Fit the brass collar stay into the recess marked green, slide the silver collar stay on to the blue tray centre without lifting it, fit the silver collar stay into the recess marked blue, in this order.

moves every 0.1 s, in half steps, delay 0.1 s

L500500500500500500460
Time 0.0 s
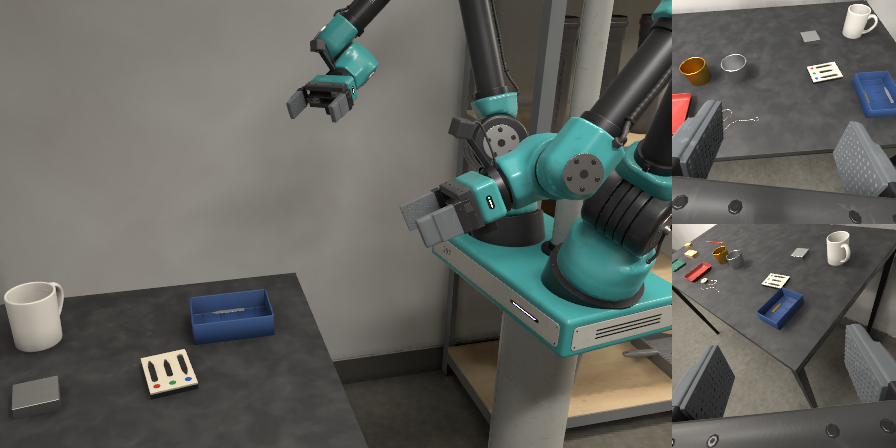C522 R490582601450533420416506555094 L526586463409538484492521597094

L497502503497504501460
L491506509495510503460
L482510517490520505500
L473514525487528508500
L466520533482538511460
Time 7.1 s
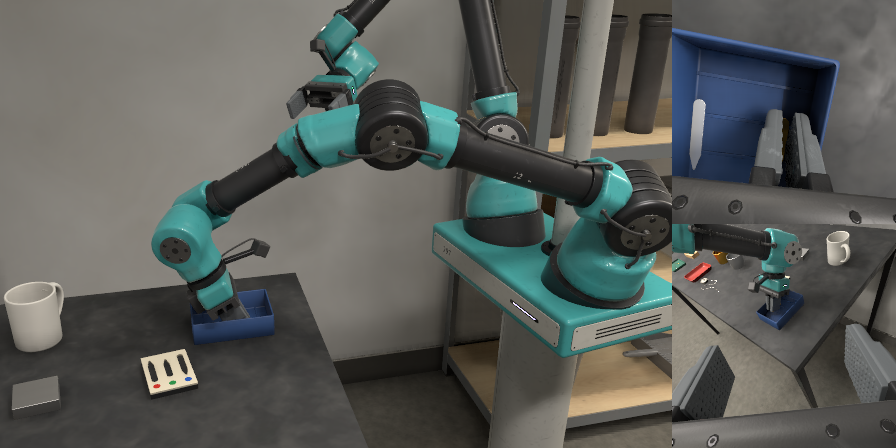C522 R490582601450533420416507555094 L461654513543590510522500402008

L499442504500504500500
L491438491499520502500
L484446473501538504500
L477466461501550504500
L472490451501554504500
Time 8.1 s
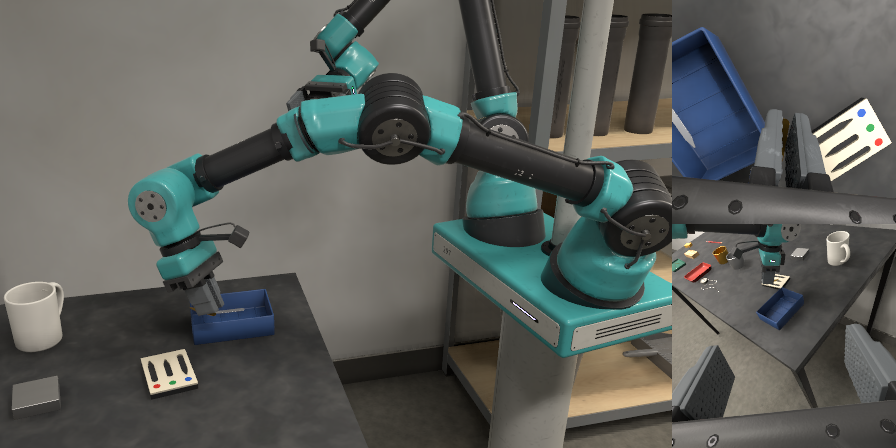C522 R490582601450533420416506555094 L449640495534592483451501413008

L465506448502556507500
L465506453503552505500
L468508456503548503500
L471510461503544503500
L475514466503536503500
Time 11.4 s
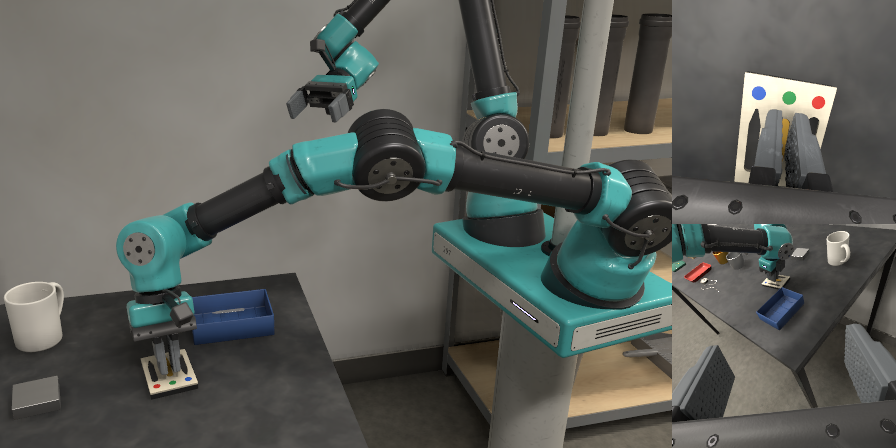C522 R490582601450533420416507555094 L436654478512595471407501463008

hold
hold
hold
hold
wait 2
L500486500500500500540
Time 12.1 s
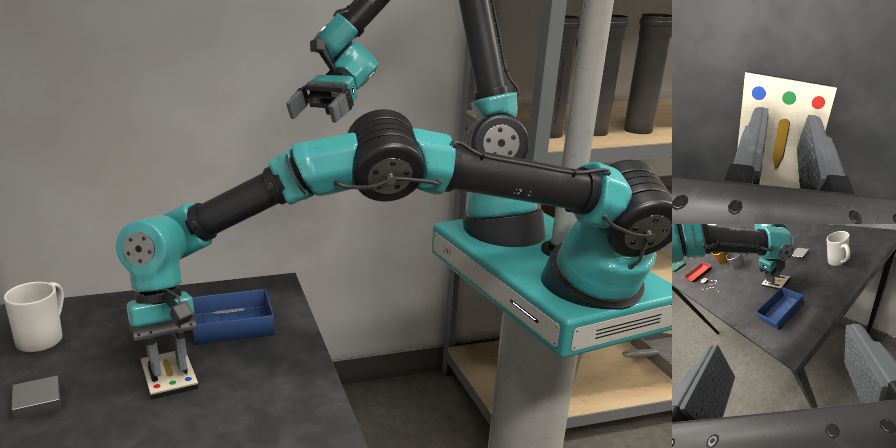C522 R490582601450533420416507555094 L436654478512595471407501463028

L500470500500502500540
L498454499499514502540
L497446501499528502540
L498442506497540501539
L501448515496552501500
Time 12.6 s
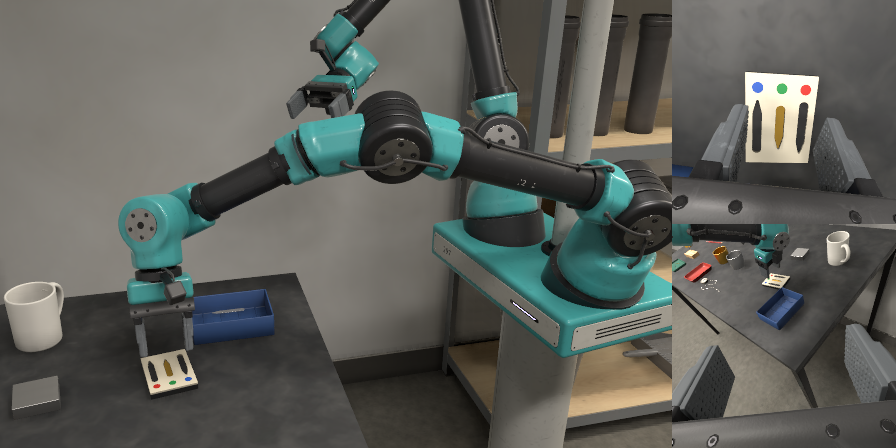C522 R490582601450533420416507555094 L436642478505595468402500482066

L507458530495558503500
L513464542495560503500
L518476553495560503500
L521486558497560503500
L522492560497562503500
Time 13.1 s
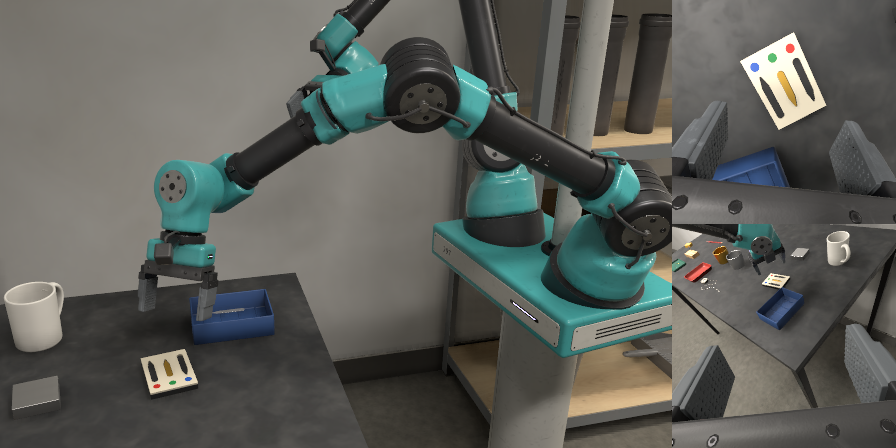C522 R490582601450533420416507555094 L440634490484593467407498538087

L520496559495562503500
L521498562495560503500
L523498558497558501500
L521498556497556501500
L519500551497548501500
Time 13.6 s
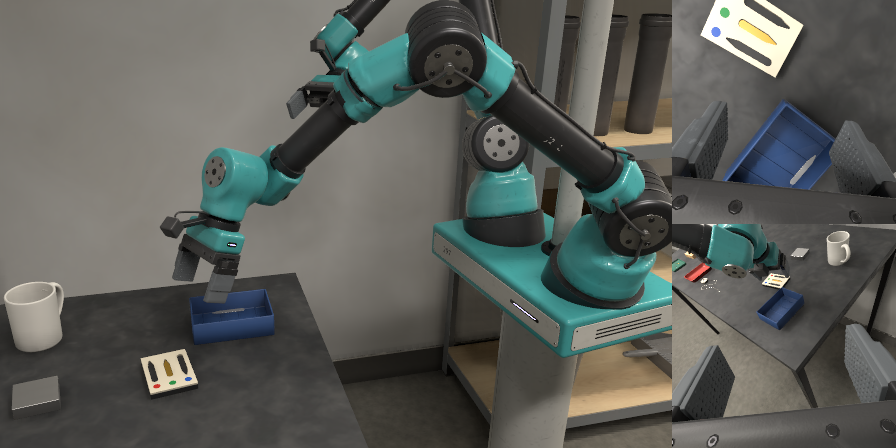C522 R490582601450533420416507555094 L446633506467591477442499581087

L518500546497542501500
L516502539499538502500
L513504532499532502500
L509506524497524501500
L504508514499518502500
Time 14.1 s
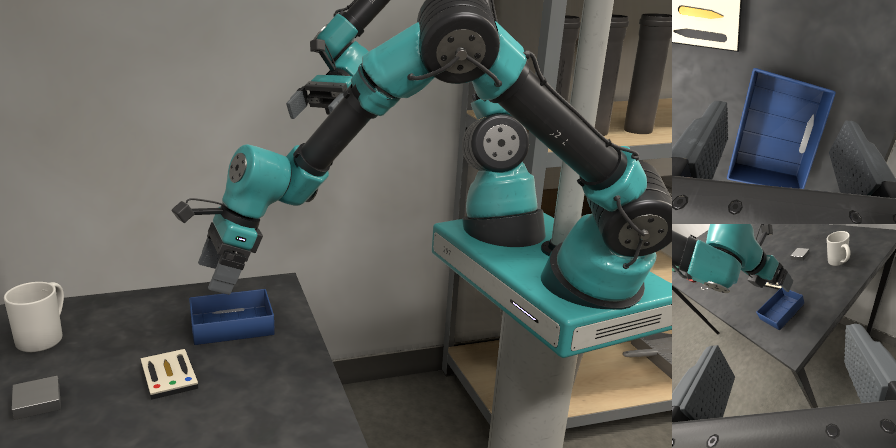C522 R490582601450533420416507555094 L450634517459591488472501596087

L503510505500514500500
hold
hold
L498500499
hold
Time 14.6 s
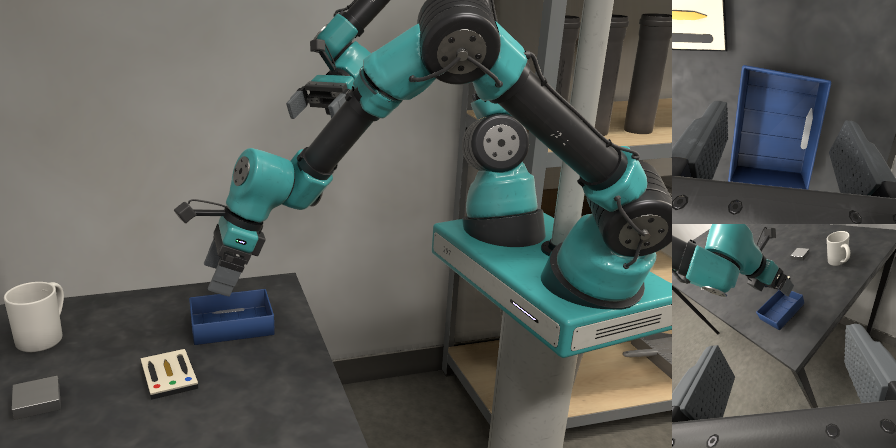C522 R490582601450533420416506555094 L450635517459591490478501598087

L500502500
L503510497
L507522492
L510538489499500502500
L513552487
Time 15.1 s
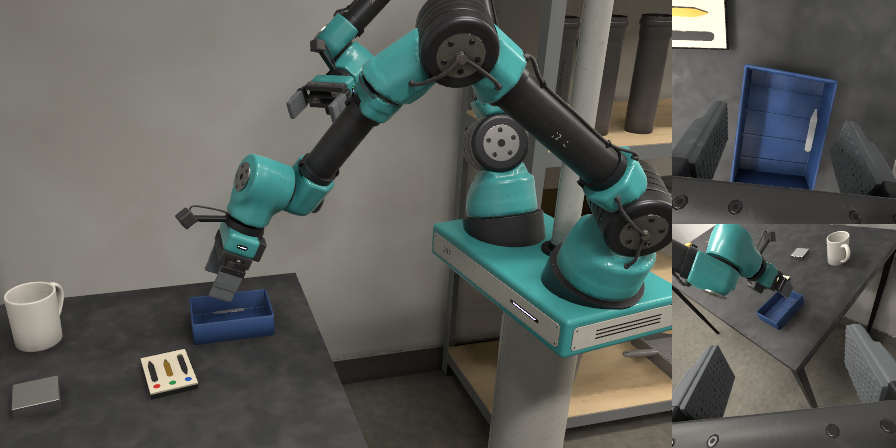C522 R490582601450533420416507555094 L451640516458590490478501598087

L508558490
L503558497
L499552502
L499540504
L499528502
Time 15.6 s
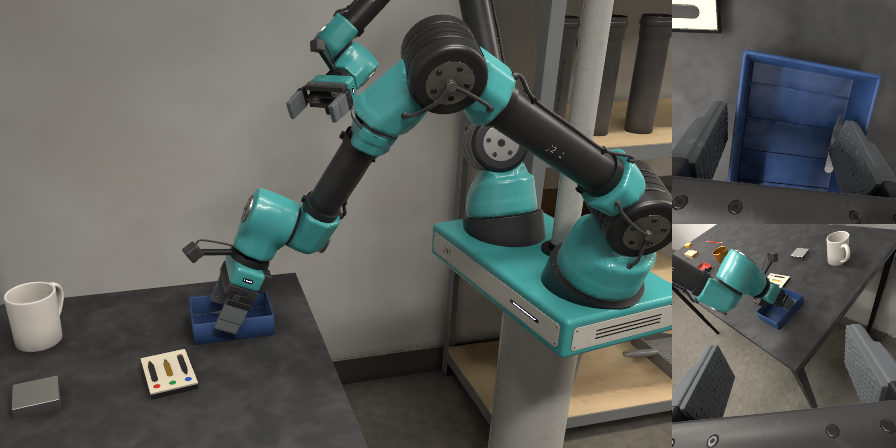C522 R490582601450533420416506555094 L452654515458590490478501598087

L500518500
L500510500
L500506500
hold
hold
L503504492498500499460
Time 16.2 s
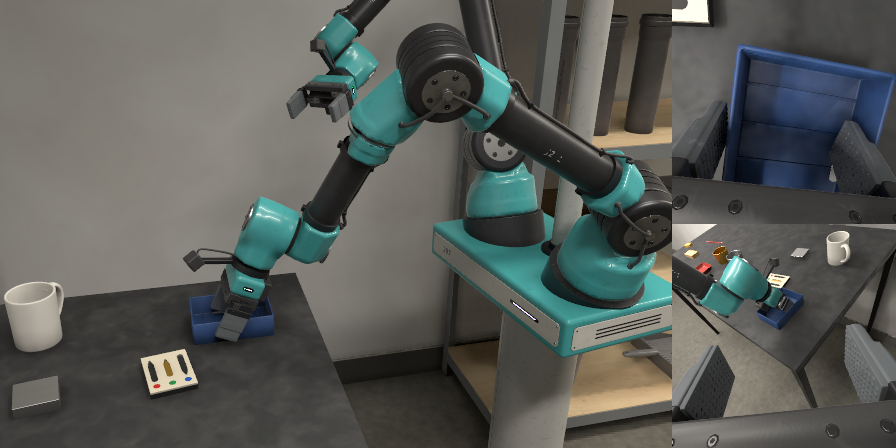C522 R490582601450533420416507555094 L452656515458590491478500598087

L504504482498500499460
L505504478498500499460
L504506480498500499462
L503506484
L503506486
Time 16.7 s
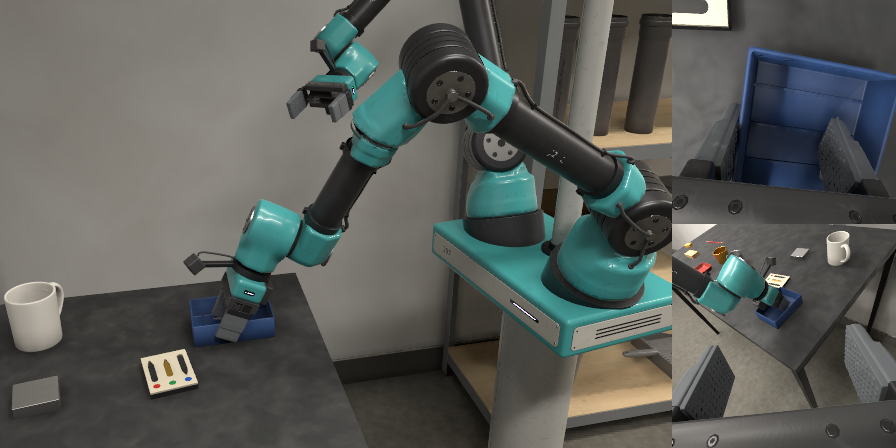C522 R490582601450533420416507555094 L453656511458590491478499598055

hold
hold
hold
L499492497
L499480496
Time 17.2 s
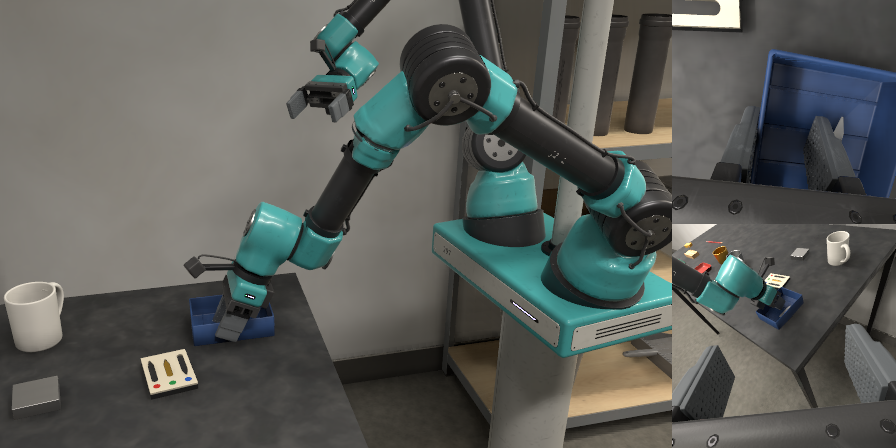C522 R490582601450533420416507555094 L453656510458590490478500598040

L501462496
L501452496
L498448506
L496458518
L495476528
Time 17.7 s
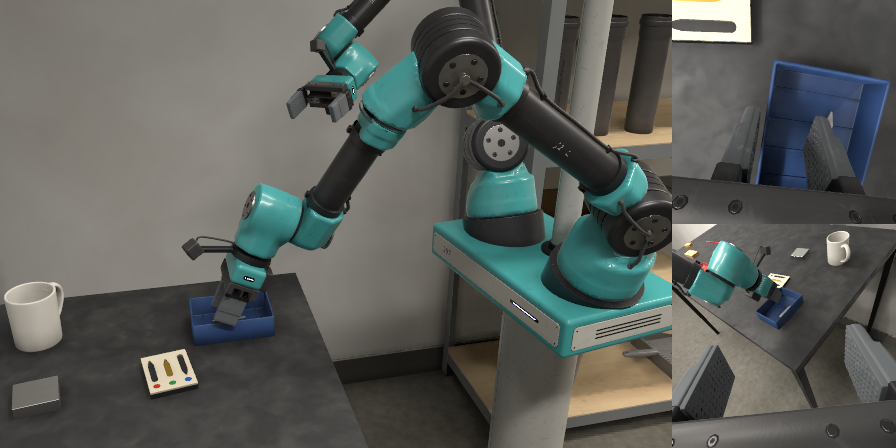C522 R490582601450533420416507555094 L453645510458590490478501598040

L494496532
L494506530500500500500
L495506522
L497504509
hold
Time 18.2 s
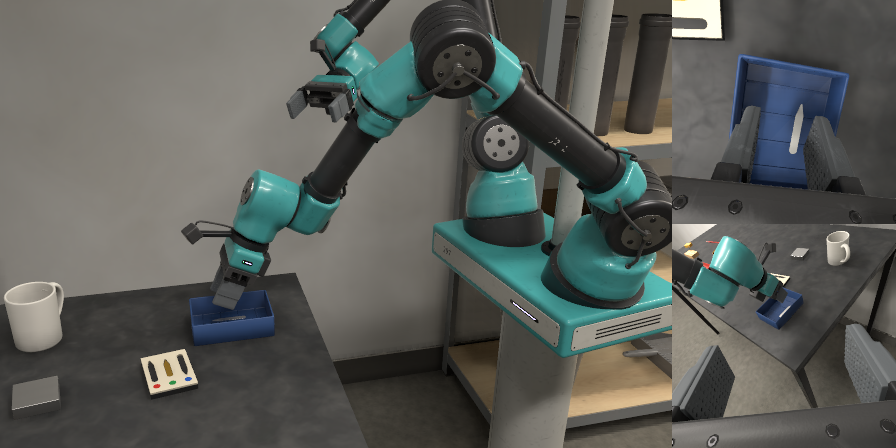C522 R490582601450533420416507555094 L452644517458590490478501598040

hold
L502500501
L501500503500500500475
L498500506
L494502511
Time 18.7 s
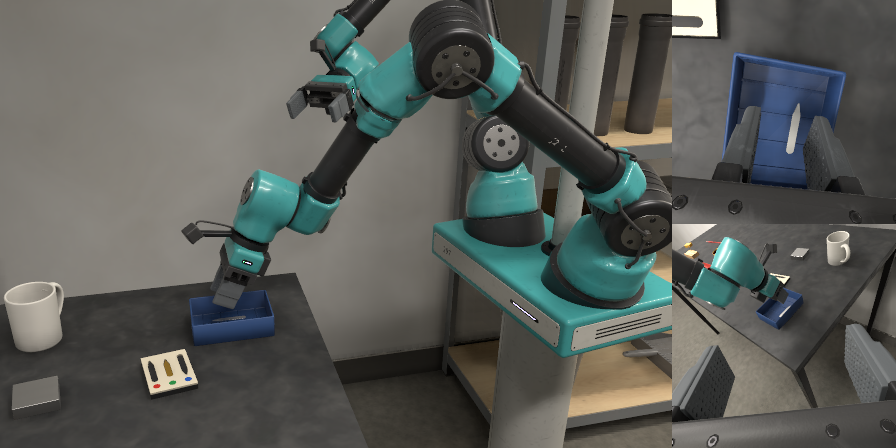C522 R490582601450533420416507555094 L452644517458590490478501598030

L493504515
L495504515
L496504513
L497508509
L498518506
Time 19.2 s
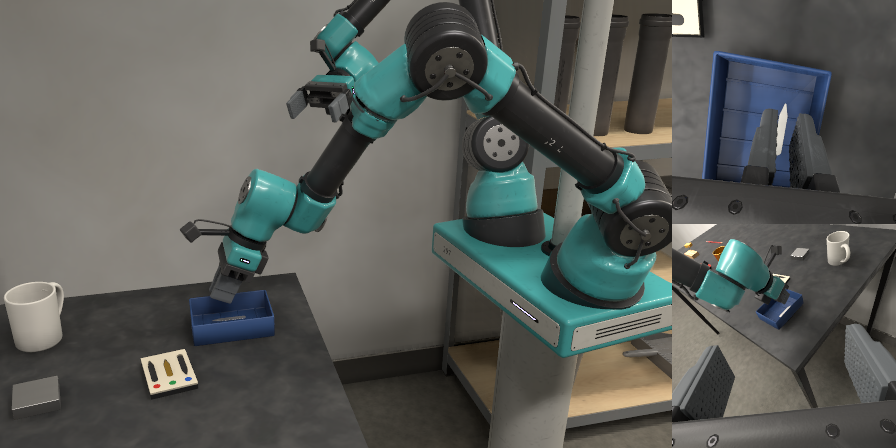C522 R490582601450533420416507555094 L450646521458590490478501598015

L499526502
L498528499
L500526500
L500520500
L500514500
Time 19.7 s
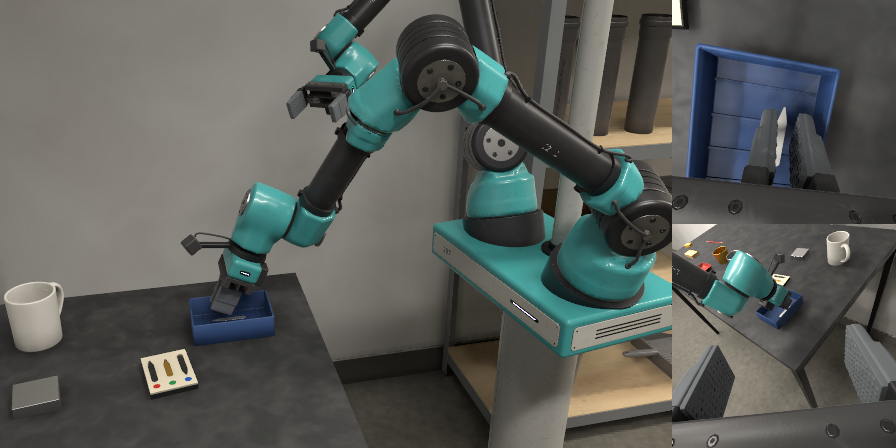C522 R490582601450533420416507555094 L450652521458590490478501598015

L500508500
hold
hold
hold
L498504499
L498508499
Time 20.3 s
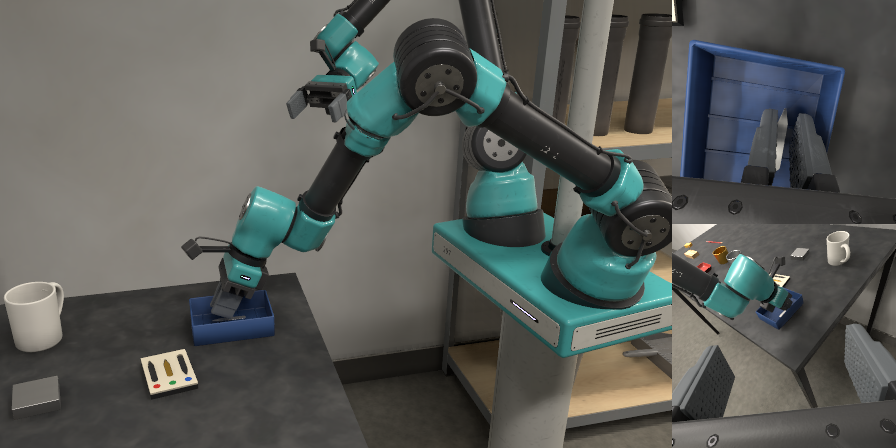C522 R490582601450533420416506555094 L450654521458590490478501598015

L500510500
L500510500
hold
hold
hold
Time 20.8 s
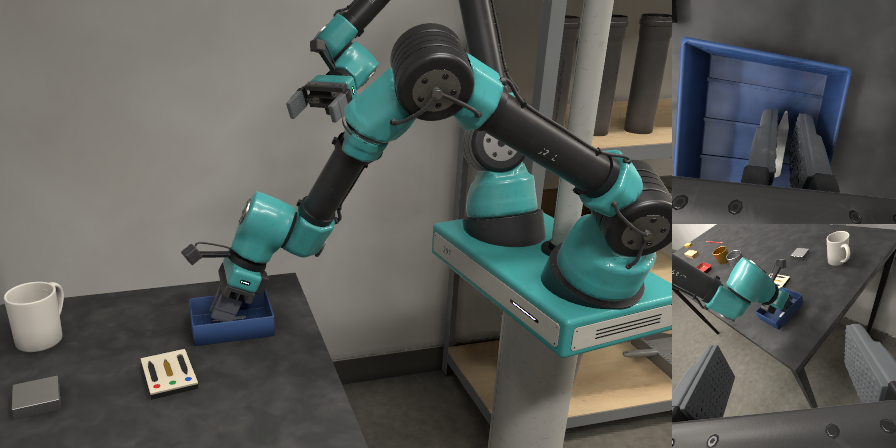C522 R490582601450533420416507555094 L450656521458590490478501598015

L500500500500500500497
L500500500500500500496
hold
L500500500500500500497
hold
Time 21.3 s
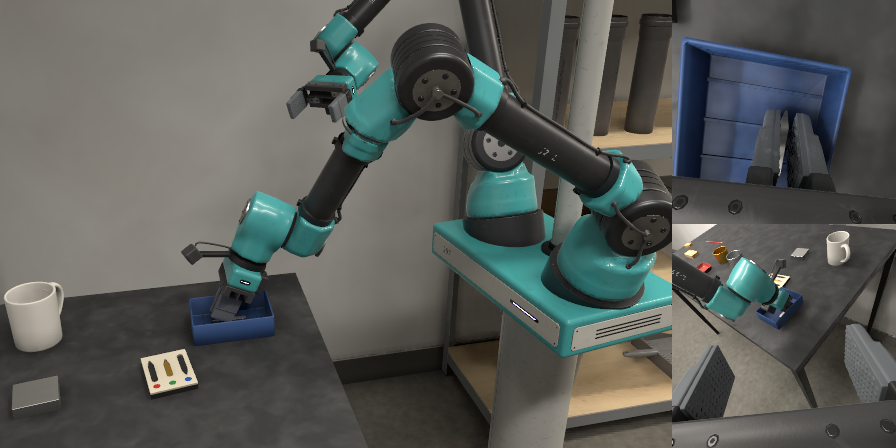C522 R490582601450533420416507555094 L450656521458590490478501598009

hold
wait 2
L505500491
L508500482
L507500479
L508500484500498500500
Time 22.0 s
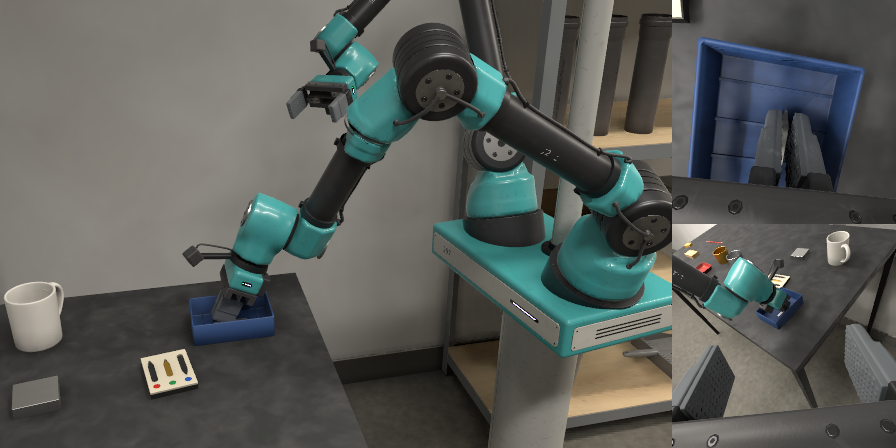C522 R490582601450533420416507555094 L451656518458590490478501598008

L506500489
hold
hold
hold
L500502500500500500506
hold
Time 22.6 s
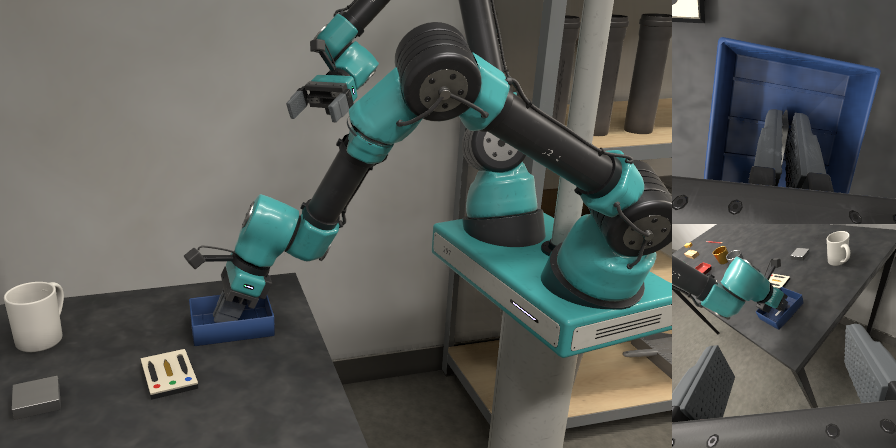C522 R490582601450533420416507555094 L452656517458590490477501597009

L500500500
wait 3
L502498501
L502496501
L502500501
L502506501
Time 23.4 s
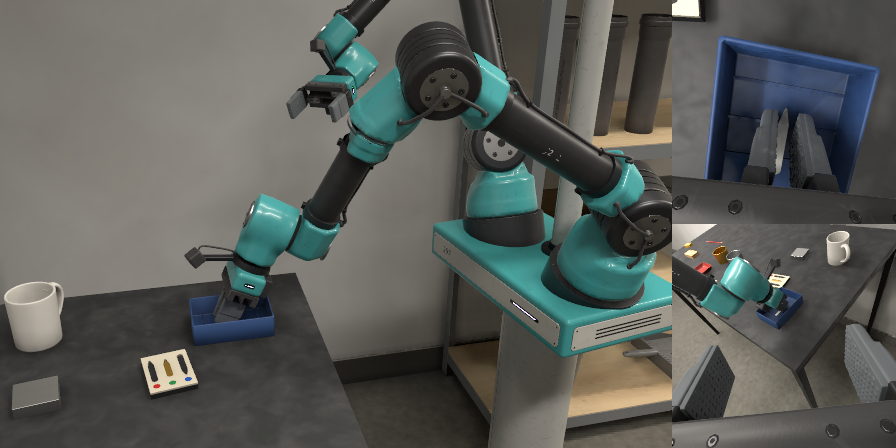C522 R490582601450533420416507555094 L452655517458590490477501597014

hold
hold
hold
L500500500500500500497
hold
hold
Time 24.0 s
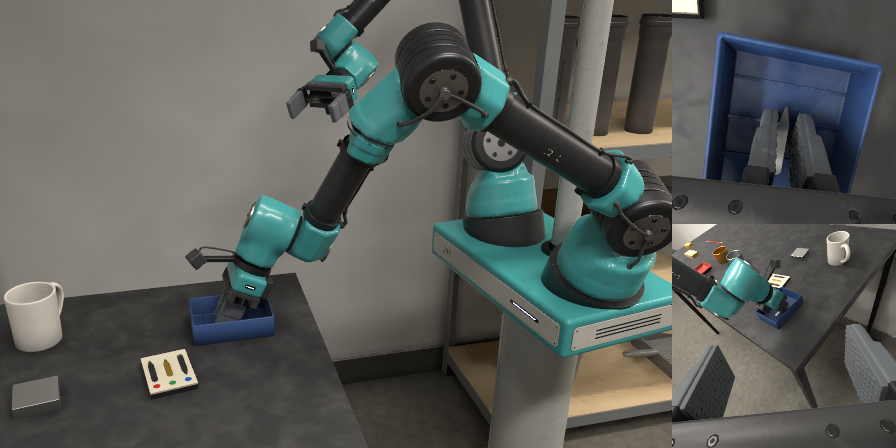C522 R490582601450533420416507555094 L452656517458590490477501597011

L500500500500500500497
hold
hold
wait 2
L500488500
L500472500
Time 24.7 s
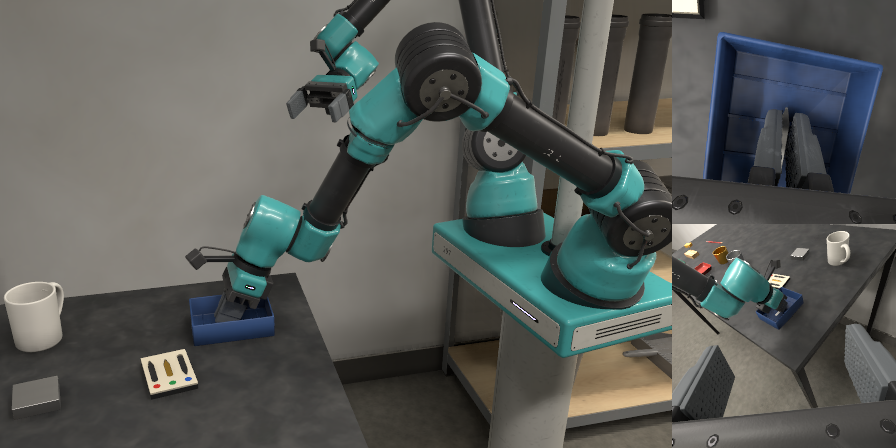C522 R490582601450533420416507555094 L453656517458590490477501597009

L500452500
L499438496500496500500
L494438485501476498500
L490448473501456498500
L487470462501446496500
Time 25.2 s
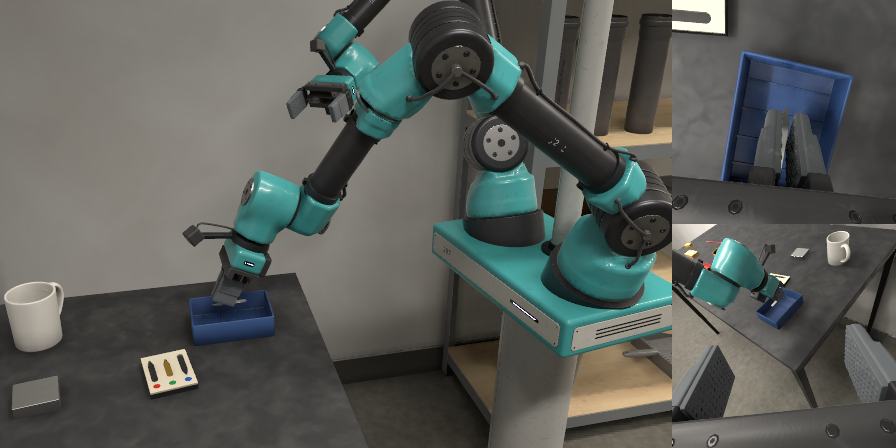C522 R490582601450533420416507555094 L452642515460590485466500594009

L486488453501442496500
L484500453501442496500
L484504453501442498500
L486506453501442498500
L486506453503440497500
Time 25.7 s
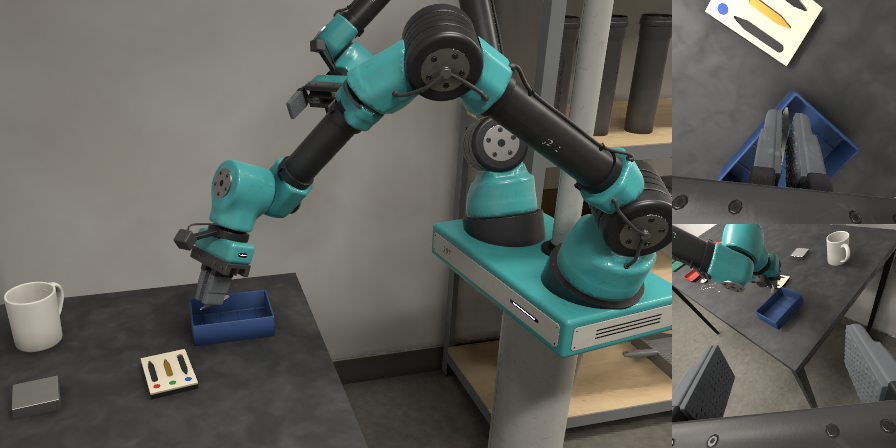C522 R490582601450533420416506555094 L448639502475592469423500563009

L486504453503440499500
L487504456503442499500
L487504456503442499500
L487504458503442499500
L488506460503444499500
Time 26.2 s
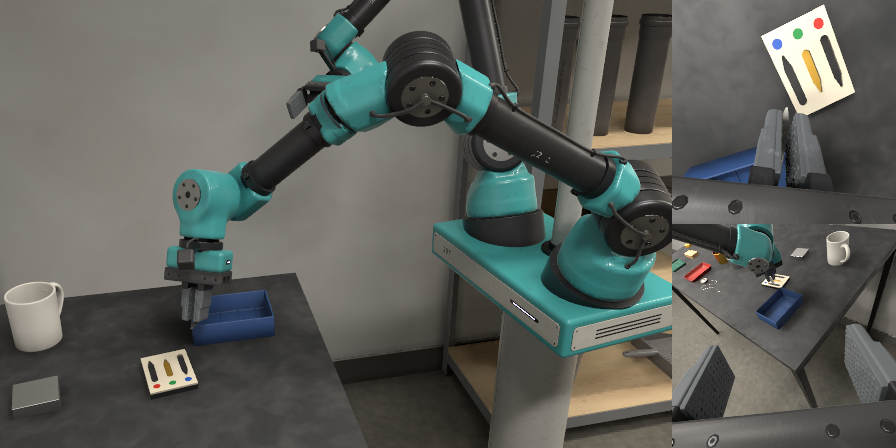C522 R490582601450533420416506555094 L444640490496593463401500513009

L489506463502448501500
L491510470502456501500
L493516477502462501500
L495526484502470501500
L499532491500480500500
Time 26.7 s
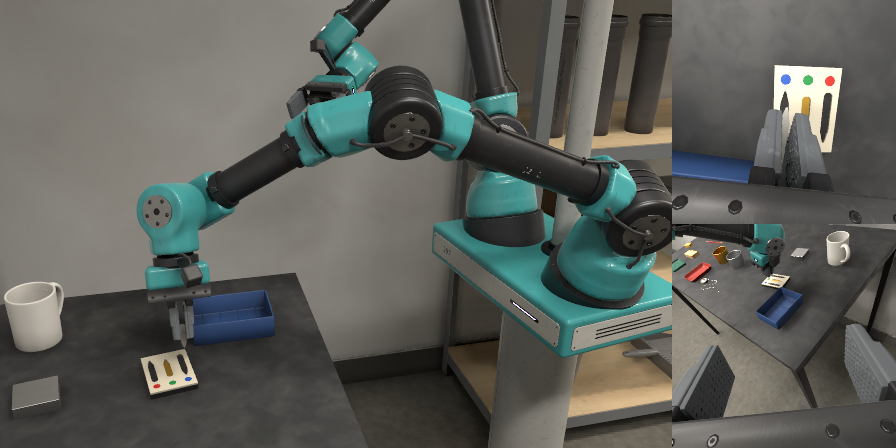C522 R490582601450533420416506555094 L441644482511594467405500470009

L499530496500490500500
L500522500
L500512500500500500500
hold
hold
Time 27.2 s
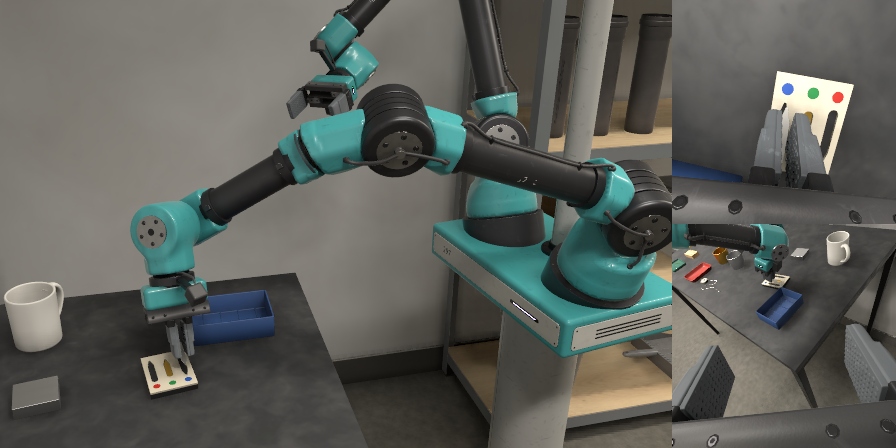C522 R490582601450533420416507555094 L441649481513594468407500463009

hold
L500504500501500498500
L500510500
L500514500
L499514502
L499512502
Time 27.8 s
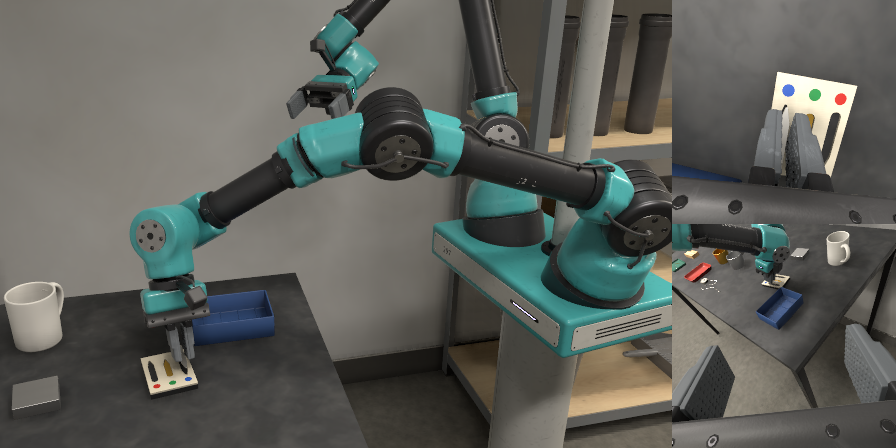C522 R490582601450533420416507555094 L442652481514594468407501463009

L500506500
L501502498
hold
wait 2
L499502502
L499504502
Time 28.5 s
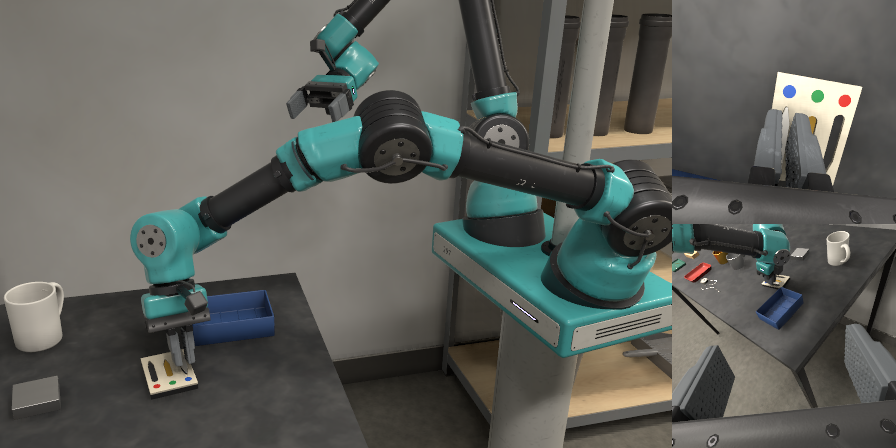C522 R490582601450533420416507555094 L442653481514594468407501463009

L499504502
L500504500
hold
L501500498
hold
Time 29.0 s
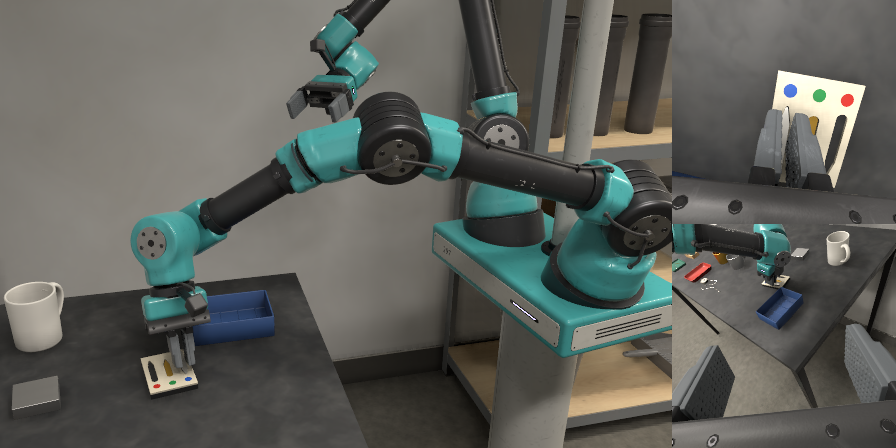C522 R490582601450533420416507555094 L441654481514594468407501463009

hold
hold
L500500500500500500520
hold
hold
hold
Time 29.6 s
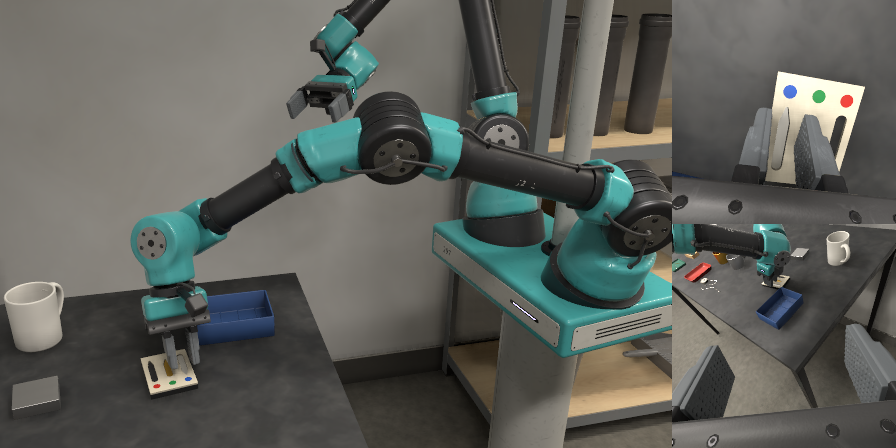C522 R490582601450533420416507555094 L442654481514594468407501463029

hold
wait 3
L500486500
L500468500
L500446500501500503500
L500432500501502509500
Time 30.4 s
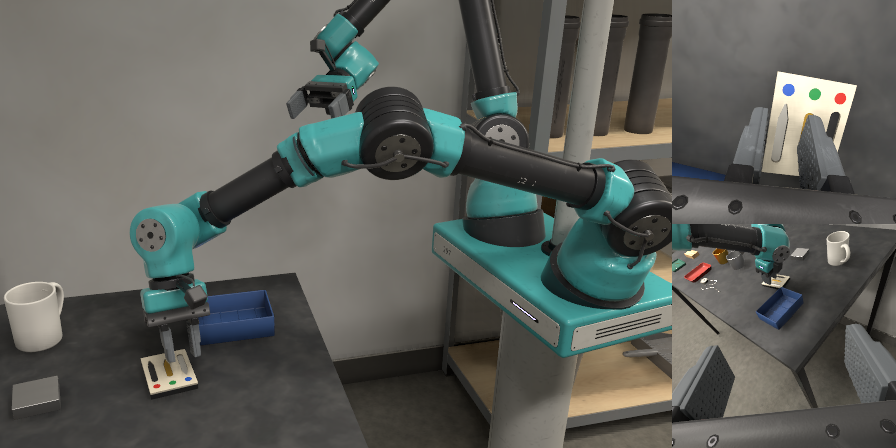C522 R490582601450533420416507555094 L442647481513594468407501463029

L504416499501508523500
L512408502502514539500
L528414503502514545500
L544432508503514543500
L553450511502514539500
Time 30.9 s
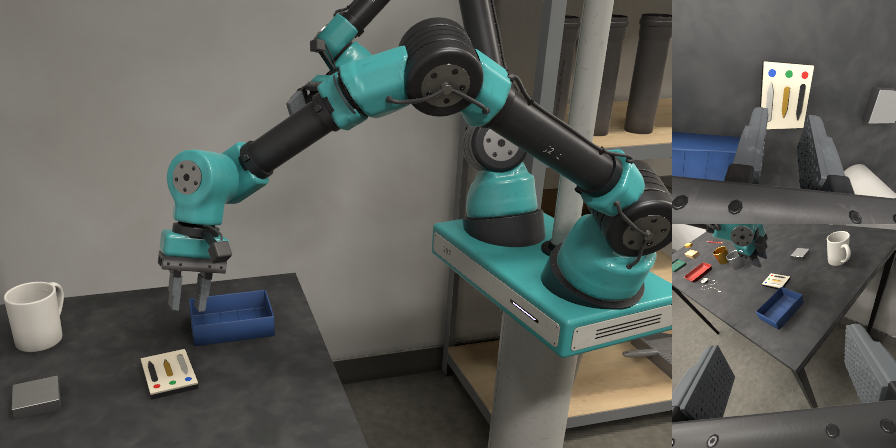C522 R490582601450533420416507554094 L447625482479593470408470473029

L558466511503512535500
L558478511503510530500
L551486511503510528500
L547490511503508524500
L539492509502506520500
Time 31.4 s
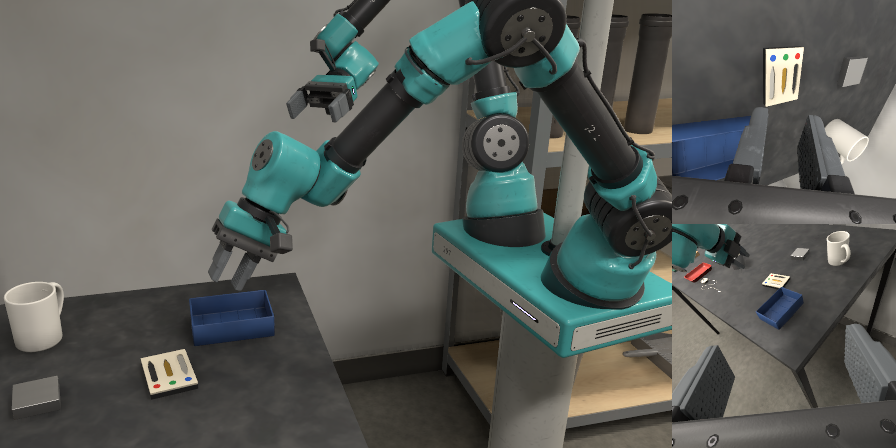C522 R490582601450533420416507554094 L461618485451583475418446481029

L529494508501506515500
L516500503
L504502499501502503500
hold
hold
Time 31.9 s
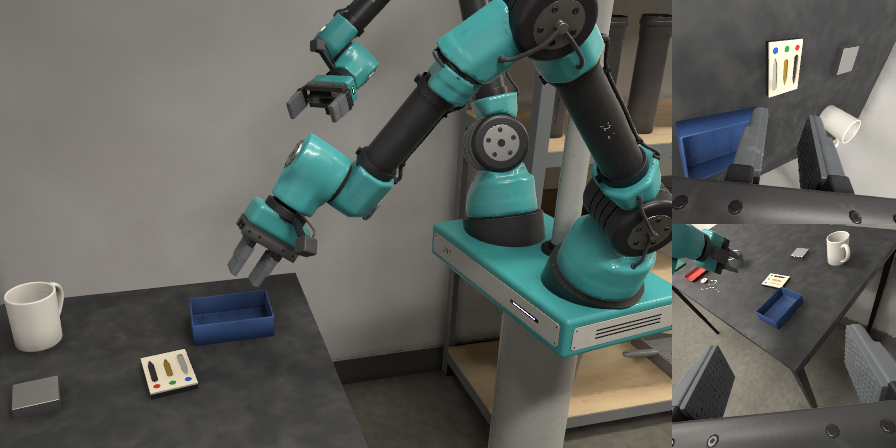C522 R490582601450533420416506555094 L466618486444580477422440483029

L500500500
hold
hold
hold
hold
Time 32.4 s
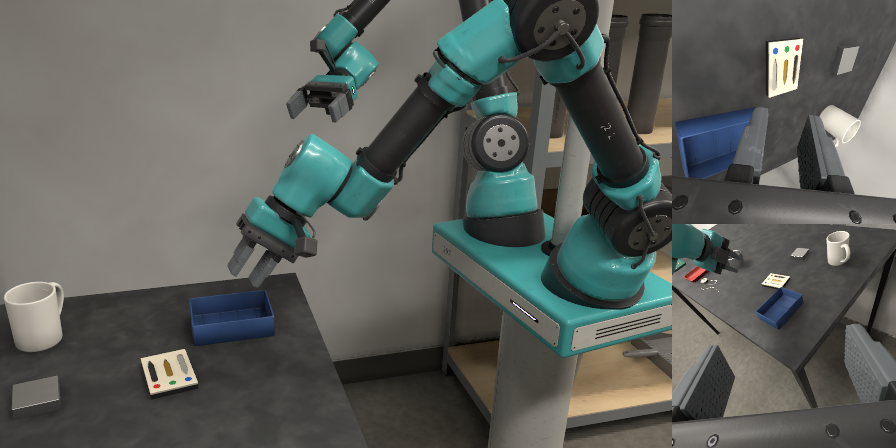C522 R490582601450533420416507555094 L466618486444580477422441483029

hold
hold
